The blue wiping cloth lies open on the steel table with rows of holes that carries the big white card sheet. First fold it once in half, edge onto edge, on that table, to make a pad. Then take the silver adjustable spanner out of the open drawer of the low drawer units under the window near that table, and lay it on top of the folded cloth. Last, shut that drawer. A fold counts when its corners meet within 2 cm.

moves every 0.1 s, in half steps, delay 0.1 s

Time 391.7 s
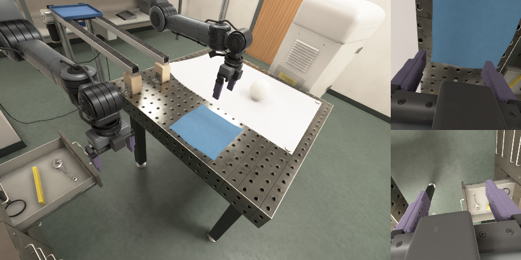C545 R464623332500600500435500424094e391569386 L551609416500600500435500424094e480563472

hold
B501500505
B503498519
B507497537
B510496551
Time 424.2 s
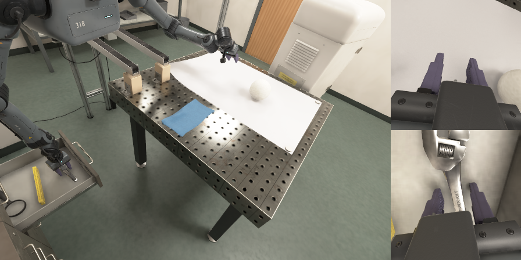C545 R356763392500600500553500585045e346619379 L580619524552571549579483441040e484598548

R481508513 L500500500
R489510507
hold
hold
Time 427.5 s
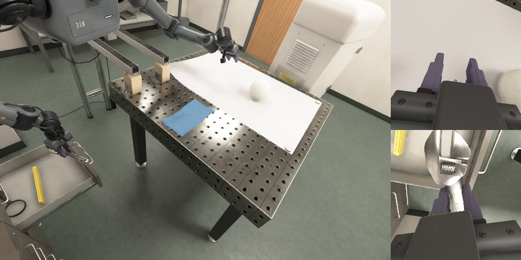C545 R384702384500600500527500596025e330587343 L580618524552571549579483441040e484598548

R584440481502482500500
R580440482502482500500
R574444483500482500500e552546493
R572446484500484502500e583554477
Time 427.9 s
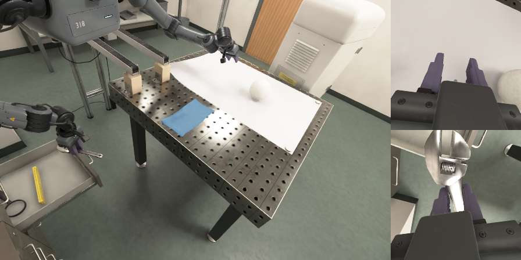C545 R402688380501600500513499599025e338593340 L580619524552571549579483441040e484598548

R576444481500484502500e604554471
R570450482500484500500e611532459
R554462486500488502500e614498436
R541470490500490502500e608470429
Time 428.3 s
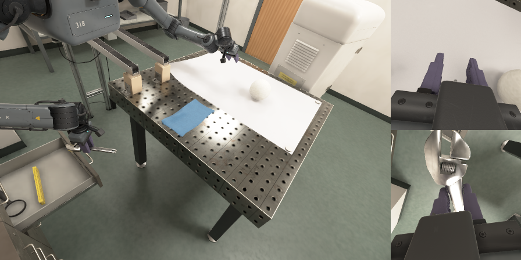C545 R416678376501600500502500600025e354600334 L581618524552571549579483441040e484598548

R536470489500492502500e596458438
R537470491500492502500e586456449
R541466490500490502500e586452457
R547464488500488500500e582450465
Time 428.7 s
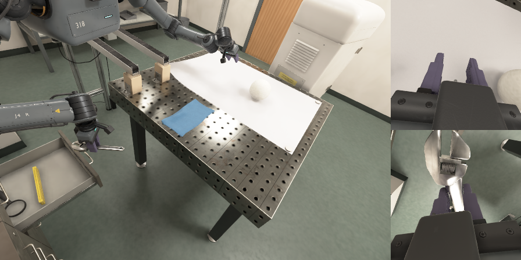C545 R424671374500600500495500600025e376592321 L580618524551571549579483441040e484598548

R550462487500488500500e575450470
R560454485500488500500e578446476
R570446482500484500500e581436479
R580440482500482500500e581432485
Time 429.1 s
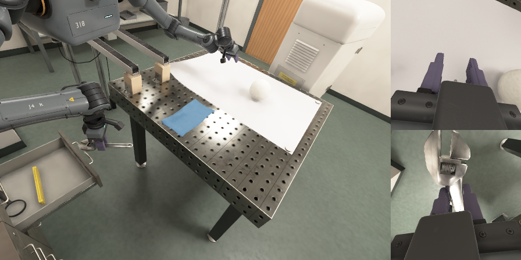C545 R438661371500600500484500599025e398577313 L580619524551571549579484441040e484598548

R586436482500482500500e577434493
R588438490500480500500e577436501
R591442500500478500500e578434507
R592448512500478500500e585430517
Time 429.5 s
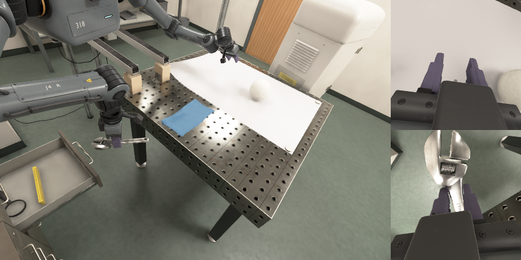C545 R454649368500600500471500596025e411566312 L580619524551571549579483441040e484598548

R590456522500478500500e587426527
R587464533502478500500e588428539
R577474542501480498500e584430545
R571482550500482498500e580432556 Le500502500
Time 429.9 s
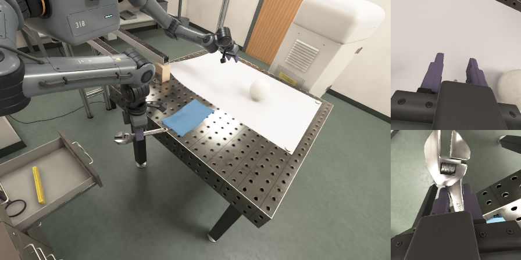C545 R474639372499600500455500589025e430550318 L580619524551571549579483441040e484598548

R566488555500482500500e574452562
R563494562500482500500e565482562
R558500566500482500500e562482567
R555502569500484498500e561478575
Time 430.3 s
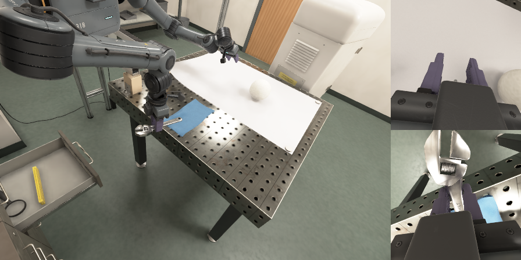C545 R490637386499600500441500581025e451539336 L580619524551571549579484441040e485598548

R557504568500484498500e554490575
R555504569502484500500e545504571
R555502571502484500500e542506574
R555502569500484498500e539508581
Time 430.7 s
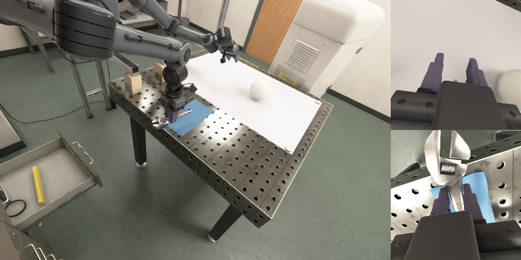C545 R503639402499600500431500573025e462539352 L580619524551571549579484441040e484598548

R555502571500484498500e535506580
R555506569500484500500e531510587
R555504569500484500500e527506588
R540502552500488498500
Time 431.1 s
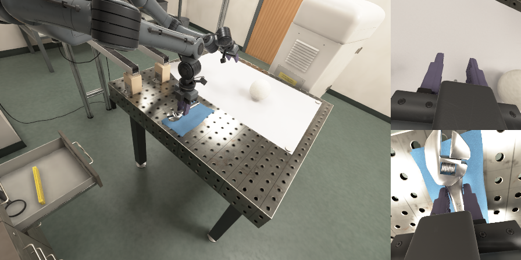C545 R513639415499600500424500565025e468540367 L580619524551571549579484441040e484598548

hold
R502498500
R499498496
hold
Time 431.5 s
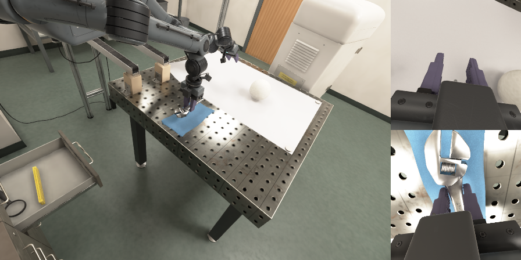C545 R518640422500600499421500561025e470541376 L580619524551571549579484441040e484598548

hold
hold
R502498500
hold
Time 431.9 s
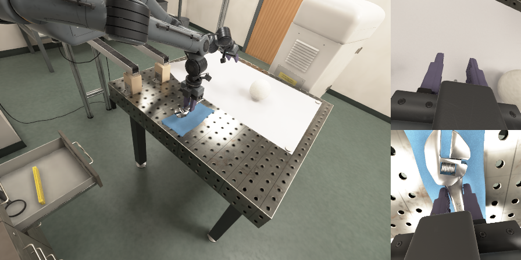C545 R519640422500600500421500561025e470541376 L580619524551571549579483441040e484598548

hold
R502502500
R504524501
R505544503
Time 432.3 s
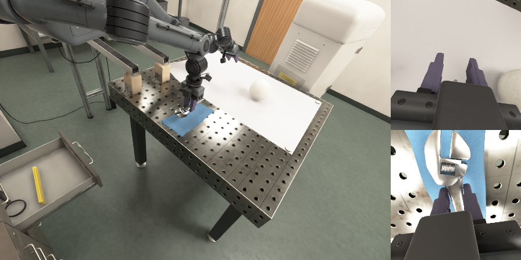C545 R519640422500600499421500561025e470541376 L580619524551571549579483441040e484598548

R505548503
R504540501
R502532501
R502524501502500500511
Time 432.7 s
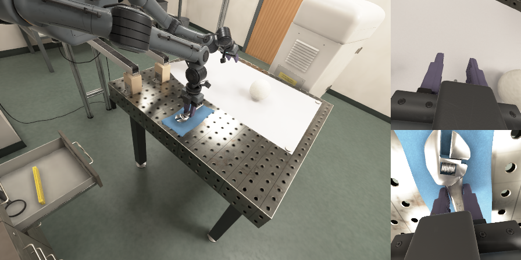C545 R520650422500600499421500561025e470547379 L580619524551571549579484441040e484598548

R500512500
R500502498500500500500
hold
hold
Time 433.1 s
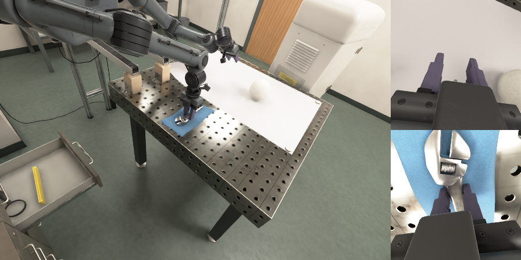C545 R520653423500600500421500561025e470550380 L580619524552571549579483441040e484598548

hold
hold
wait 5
R498456499499500502500
R493412496499500502495
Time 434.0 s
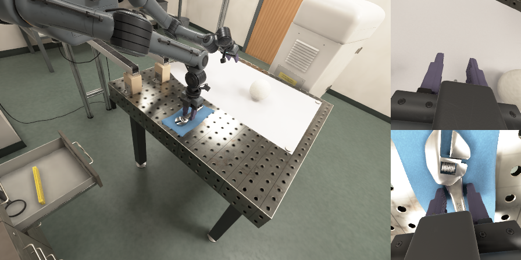C545 R520653423500600500421500561036e470550380 L580619524552571549579483441040e484598548

R478410477498502500496
R454432458497502503491
R432464443
R421490433497500503485
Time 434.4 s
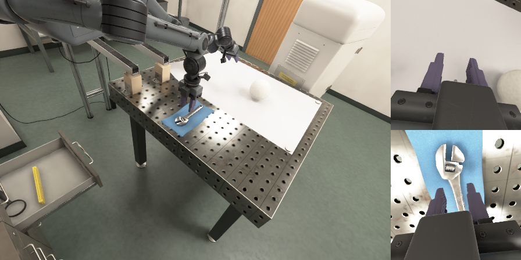C545 R513635416499600498421500561033e467536365 L581619524552571548579483441040e484598548

R418500430
R418500430499502502489
R418500430499502502500
R419502432497500505484
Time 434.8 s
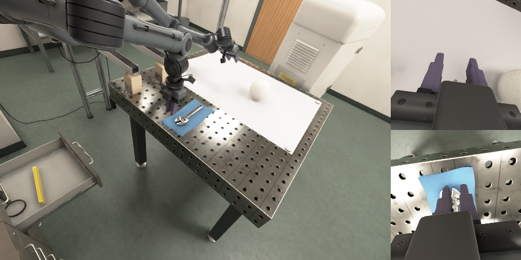C545 R497635403498600497421500562016e460535350 L580619524552571548579483441040e484598548

R419504432
R419506434499502502500e446492435
R416514437497502503500
R415526443
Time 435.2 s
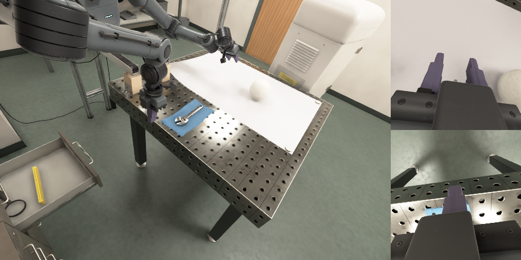C545 R478635388496600495422500562000e449534334 L580619524552571548579483441040e484598548

R416542455497500503500
R419556465
R427570480497502503500
R434580492497502503500
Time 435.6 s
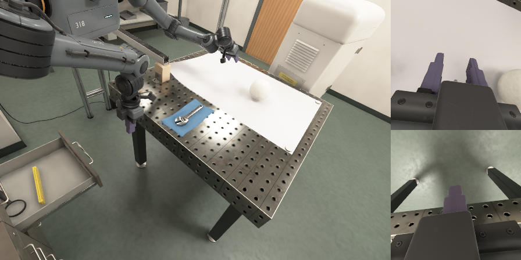C545 R460644377495600493422500562000e439539324 L580619524552571548579483441040e484598548

R444586506
R452590512499500502500
R454592516497500503500e499590513
R457594519e493592514
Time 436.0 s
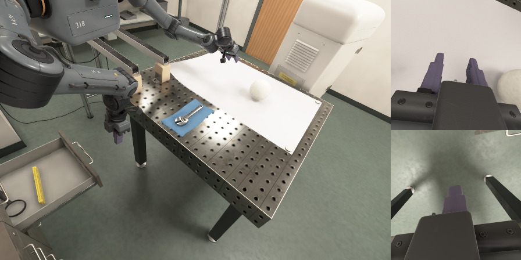C545 R447663377492599491423500563000e438553324 L580619524551571549579483441040e484598548

R456594522498502500500e481594515
R455592520498502500500e481588521
R455594520498500500500e474584521
R457594519498500500500e467584523
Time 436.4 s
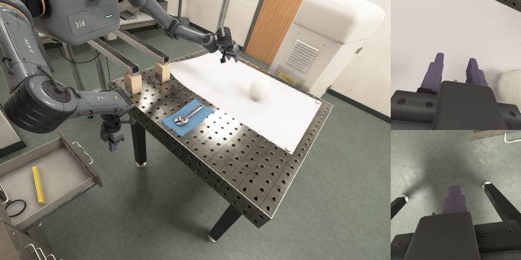C545 R437684382491599489423500564000e435574328 L580618524552571549579483441040e484598548

R455592520499502502500
R455592520e468570529
R457592519498500500500e462570528
R455592518e470564537
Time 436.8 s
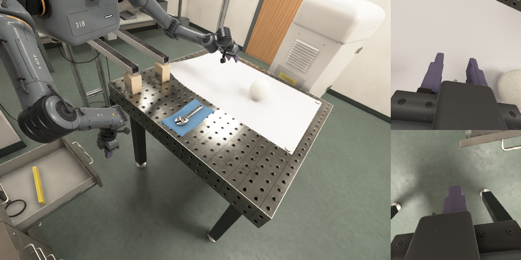C545 R427706386489599488424499564000e429591334 L580619524551571549579483441040e484598548

R457592519498500500500e467560539
R460592521e461560543
R462586520498502500500e471554549
R465580517e480546552
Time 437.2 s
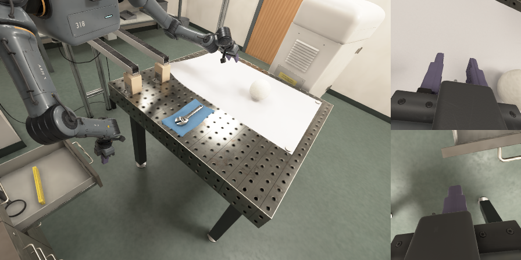C545 R418727391488598486424500564000e421606344 L580618524552571549579483441040e484598548

R471578518500500500500e479544557
R475572517498500500500e466542554
R482544511e471528532
hold
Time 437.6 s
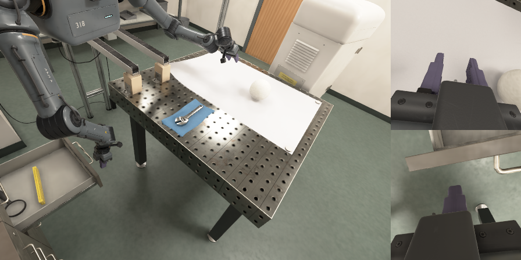C545 R411744395487598485424500565000e415616356 L581618524552571549579483441040e484598548

hold
hold
hold
hold
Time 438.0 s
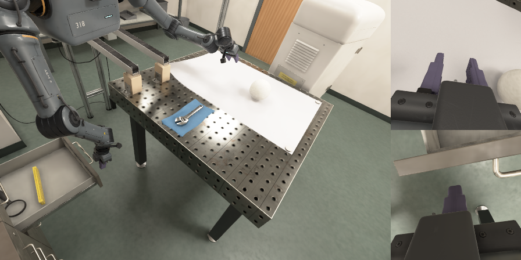C545 R410746395487598484424500565000e414617357 L581619524552571549579483441040e484598548

R498500500
R498500500
hold
hold
